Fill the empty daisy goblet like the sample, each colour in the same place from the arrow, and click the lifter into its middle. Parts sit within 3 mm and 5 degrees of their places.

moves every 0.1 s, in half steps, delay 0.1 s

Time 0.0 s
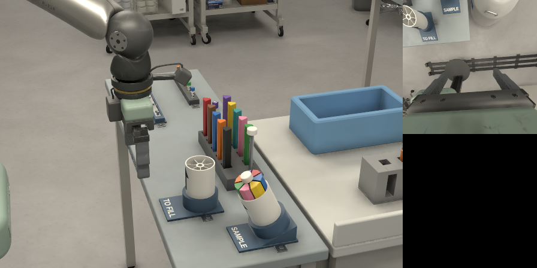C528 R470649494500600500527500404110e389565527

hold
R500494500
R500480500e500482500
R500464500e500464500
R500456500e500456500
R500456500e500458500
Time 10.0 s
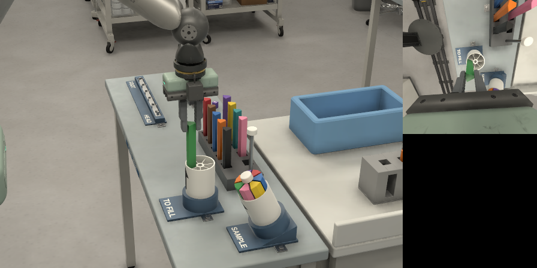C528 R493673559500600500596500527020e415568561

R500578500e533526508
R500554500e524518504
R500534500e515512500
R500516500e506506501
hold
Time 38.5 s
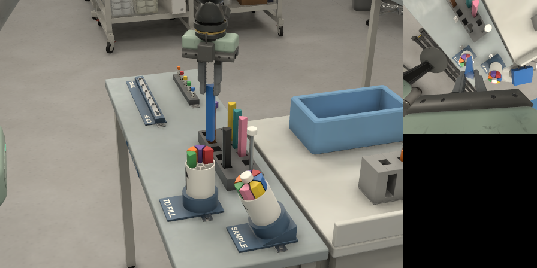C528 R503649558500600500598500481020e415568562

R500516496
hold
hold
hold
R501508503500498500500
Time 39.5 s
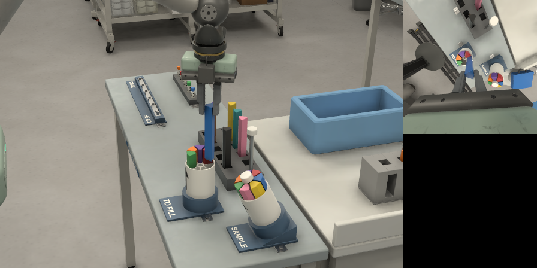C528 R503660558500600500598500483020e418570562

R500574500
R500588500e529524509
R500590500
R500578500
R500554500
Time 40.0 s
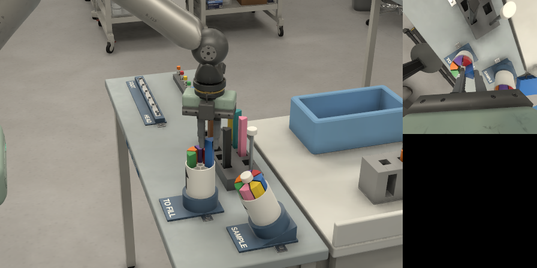C528 R503682558500600500598500483020e426576563

R500532500
R500514500
hold
R500500500
hold
R500500500500500500512
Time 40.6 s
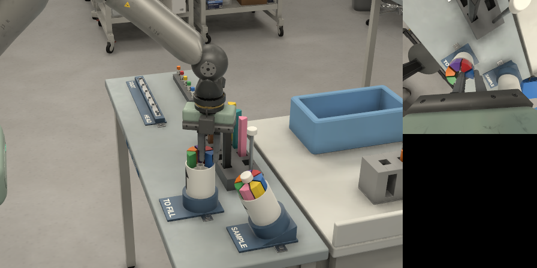C528 R503687558500600500598500483020e427578563

hold
hold
hold
R500496500
R500480500
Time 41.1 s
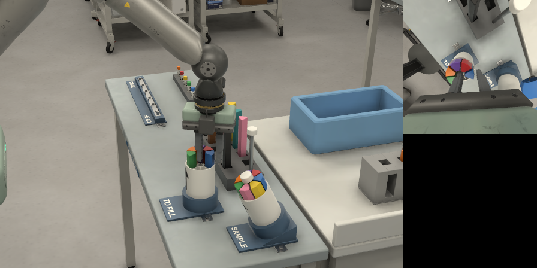C528 R503686558500600500598500483032e427578563

R500460504500502500500
R505444522500510500500
R511440544500524500500
R514458566500550500500
R518482578500576500500
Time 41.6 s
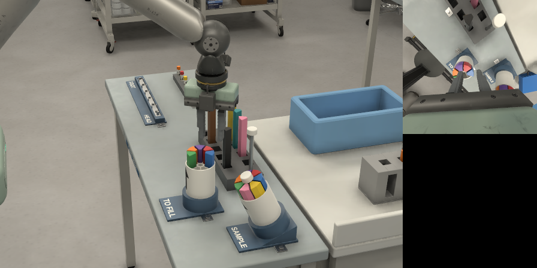C528 R505673567500600500593500462032e423575568

R518496578500588500500
R517500574500592500500
R516498571500592500500e506524560
R516500571500592500500e506526560
R516500571500592500500e506528555
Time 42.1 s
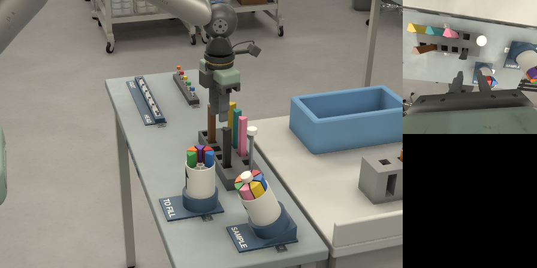C528 R509673588500600500531500405032e425581584

R515502570500592500500e505532553
R516502571500592500500e504534550
R516500571501592498500e505536548
R516500571501592498500
R516502571500592500500
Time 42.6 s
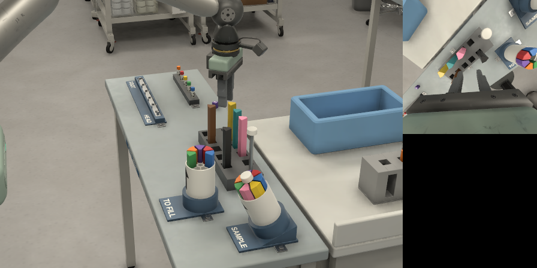C528 R514673607500600500446500416032e427591598

R517506574500592500500
R517514574500588500500
R513538567500568500500
R511558553501544498500
R508554530501522498500
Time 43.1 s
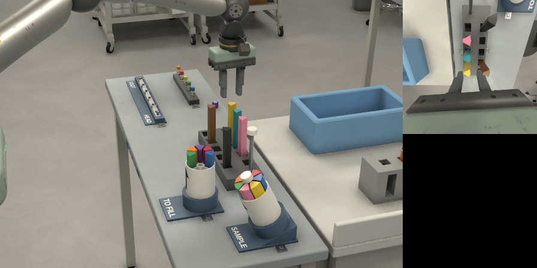C528 R518681626500600499405500470032e431606608

R503536508
R501518498
hold
R500500500
hold
hold
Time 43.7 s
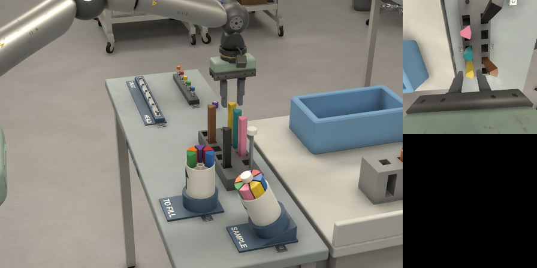C528 R518685627500600500404500472032e431608608

hold
R500500500500500500485
hold
R500500500500500500495
hold
R500490500
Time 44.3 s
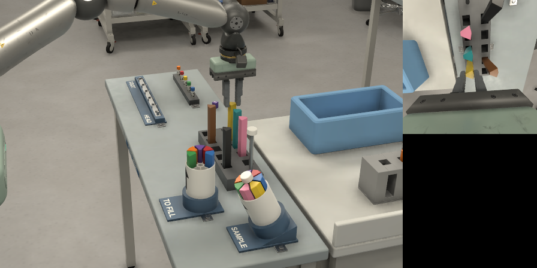C528 R518685627500600500404500472020e431608608

R500470500
R500438500
R500406500
R500384500500488500500
R500378500502472501500
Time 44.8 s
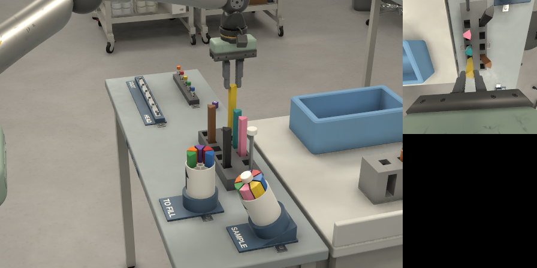C528 R518666627501600500405501469020e430602605

R496388485499454502500
R491404461499438502500
R484432434500428500500e475442473
R475466403500422500500
R470488386500418500500
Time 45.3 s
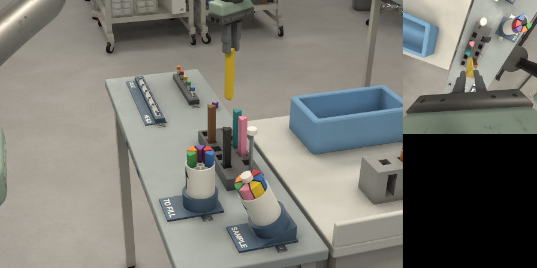C528 R515644613500600500439500421020e426588596

R469498379499418502500
R468500380499418502500
R470500381500416500500
R471500379498418499500
R469500379498422499500
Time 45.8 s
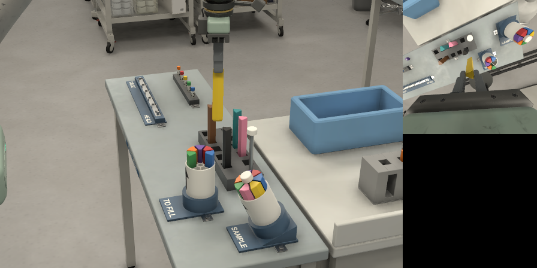C528 R506643579500600500513500401020e416572580

R471504388500436500500
R475512399499458502500
R481520426499478502500
R490526463500490500500e501498494
R495522487
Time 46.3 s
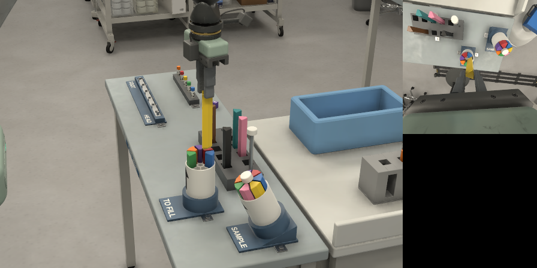C528 R500647556500600501548501412020e413567570

hold
R501500498
hold
hold
R500508500
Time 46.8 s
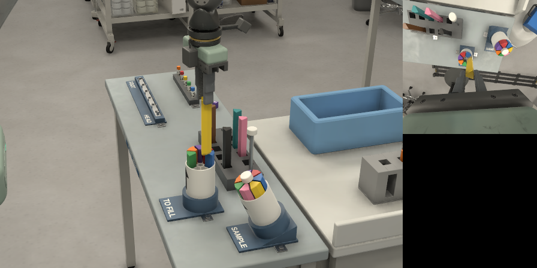C528 R500649556500600500548500412020e414567570

R500516500
R500528500
R501538498
R501546498
R500554500
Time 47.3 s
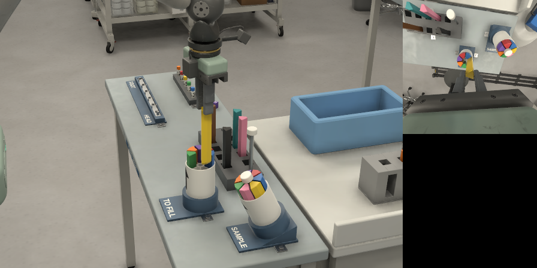C528 R500657556500600500548500412020e416569570

R500570500
R500584500
R500584500
R500572500
R500552500
